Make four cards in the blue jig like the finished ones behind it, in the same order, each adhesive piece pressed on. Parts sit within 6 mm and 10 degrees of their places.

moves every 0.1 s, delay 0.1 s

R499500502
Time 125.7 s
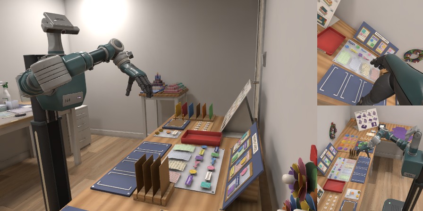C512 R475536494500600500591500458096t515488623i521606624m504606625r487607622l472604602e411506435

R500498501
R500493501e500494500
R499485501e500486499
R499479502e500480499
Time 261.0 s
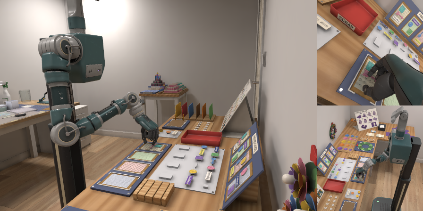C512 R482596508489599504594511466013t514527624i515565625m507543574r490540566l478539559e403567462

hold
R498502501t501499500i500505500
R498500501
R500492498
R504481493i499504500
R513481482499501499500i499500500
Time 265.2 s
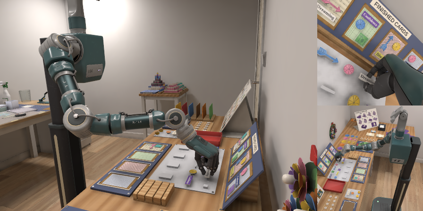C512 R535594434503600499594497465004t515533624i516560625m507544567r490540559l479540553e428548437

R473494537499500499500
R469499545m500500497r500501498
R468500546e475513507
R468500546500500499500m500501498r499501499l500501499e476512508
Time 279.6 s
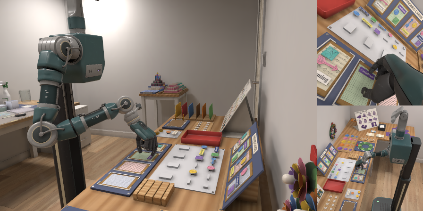C512 R481593478488599504593512465026t515520624i515579625m507544574r490541566l478539559e392564451

R545496512499500498500i500495501
R552501514499500497500
R552502514498500497500
R551502514498500496500e544495511
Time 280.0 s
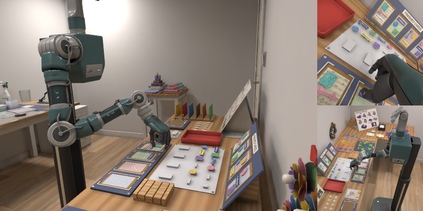C512 R501591483492600503593509465025t515520624i515575626m507544574r490541566l478539559e411565459

R552501514499500496500e547488499
R552502513499500496500e549481493
R552502513499500496500e546481502
R552502513499500496500e542484514
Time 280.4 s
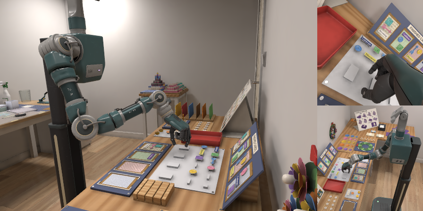C512 R523592490496600500594504465025t515520624i515575626m507544574r490541566l478539559e431558460

R550502514499500496500e540484520
R542501512499500497500
R531501508499500497500
R516501504
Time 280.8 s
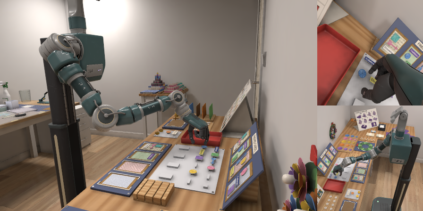C512 R544593496500600499594499465025t515520624i515575626m507544574r490541566l478539559e445552469

R504500502
hold
hold
hold
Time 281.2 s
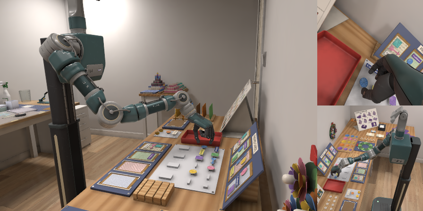C512 R546593496502600499594498465025t515520624i515575626m507544574r490541566l478539559e446551469

hold
hold
R499500500
hold
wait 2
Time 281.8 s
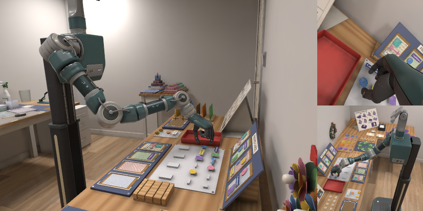C512 R546594496502600499594498465025t515520624i515575626m507544574r490541566l478539559e446552469

R500505501
R499510501
R499512501
R499511501t500502500i500496500
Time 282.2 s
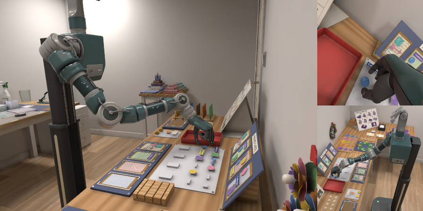C512 R546598496502600499594498465024t515520624i515574626m507544574r490541566l478539559e446552470

R500507501t500507500i500491500
R500503501t500511500
Rt500504500i500495499r500500499
Rt501507499i501492498m500500497r500500497l501501498
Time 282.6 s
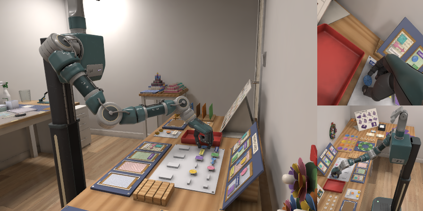C512 R546599496502600499594498465014t515526624i515567626m507544574r490541566l478539559e445552470

Rt501507498i501492498
Rt501508498i501492498m500500497r500500497l501501497
Rt500504499i500496499m500500497r500500497
R499498501i500497499m500500497r500500497l500500498
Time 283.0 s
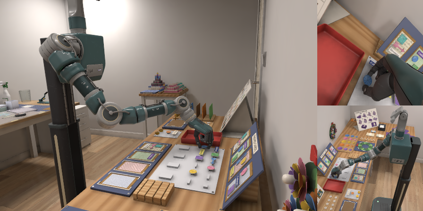C512 R546599496502600499594498465013t515527624i515565625m507544570r490541562l479540556e445552470

R498495501m500500497r500501498l500500498
R495488501
R490482499
R475485497499500500500
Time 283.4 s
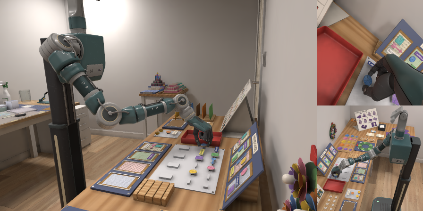C512 R543594495502600499594498465013t515526624i515566625m507544567r490541560l479540554e444553469

R458494495499500499500
R449499493e459518479
R447500493499500499500i501495499e458514478
R447500493t500505499i501494499r500500499
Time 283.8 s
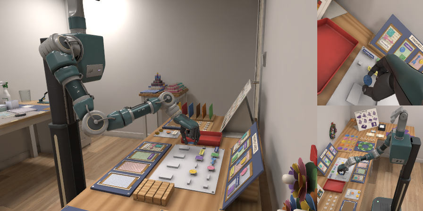C512 R525593492504600498594496465013t515526624i515566625m507544567r490541560l479540554e428560460

R447501493499500499500t500506499m500500499l500501499
R448501493t500507499i501493499m500501498r500501498
R448501493t500508498i501492498m500501498r500501498l500501498
R448501493500500500500m500501498r500501498e454498481
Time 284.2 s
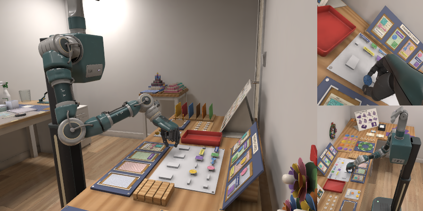C512 R499593487505600498594494465013t515527624i515565625m507545565r490542558l478541552e408563452

R448501494499500499500t501509498i501491498m500500498r500501498l500501498e454495480
R451501494499500499500i501492498e456492482
R458503495
R474509497
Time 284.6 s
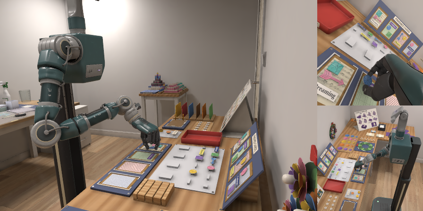C512 R482593483507600497593492465013t515527624i515565625m507545563r490543557l478542551e389560443

R489514500500500500500t500507499i501493499
R497511501t500504499i500496499m500500501l501499501
R499504501i501496499m500500502r500499502l501499502
Rm500499503r500499503l501499503
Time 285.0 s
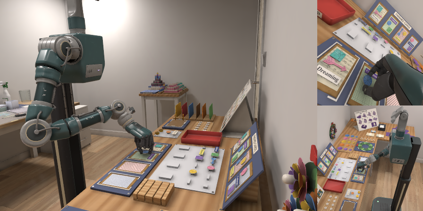C512 R479597483507600497593492465013t515527624i515566625m507544565r490542558l479541552e386559443

hold
Rt500503499i500496499
Rt500501500i500499500m500501499r500500499l500500499
Rt500499500i500501500
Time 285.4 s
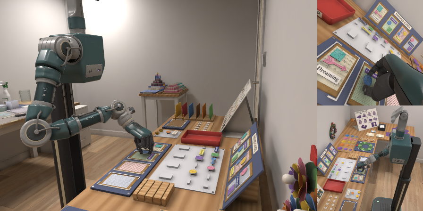C512 R479597483507600497593493465014t515526624i515566626m507544566r490542559l479541553e386559443

Rt500499500i500501500
Rt500498500i500502500r500500499
Rt500497500i500502500
Rt500496500i500503500
Rt500496500
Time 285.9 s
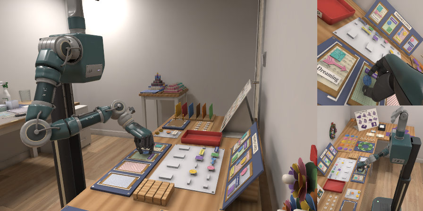C512 R479597483507600497593493465017t514524624i515569626m507545565r490542558l479541553e386559443

Rt500496500
hold
hold
R499498501
R498497502500500501500
